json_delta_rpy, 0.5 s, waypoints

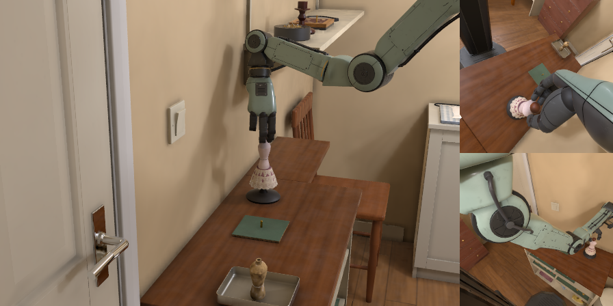R 622 -138 212, 11 -33 -94, -29 89 -35, 34, tips 19 30 148, 31 83 150, 8 83 150, -14 49 80. Camera 219 1504 713, 28 -90 -32, -95 -30 1

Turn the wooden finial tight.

{"arm": {"position": {"x": 0.1, "y": -0.2, "z": 0.0}, "rotation": {"roll": 0.0, "pitch": 0.1, "yaw": -0.2}, "grip": 0.04, "thumb": {"thumb_x": 0.0, "thumb_y": 9.4, "thumb_z": 0.6}, "index": {"index_x": 0.0, "index_y": -10.0, "index_z": 0.7}, "middle": {"middle_x": 0.0, "middle_y": -10.0, "middle_z": 0.1}, "ring": {"ring_x": 0.0, "ring_y": -0.3, "ring_z": -0.2}}}
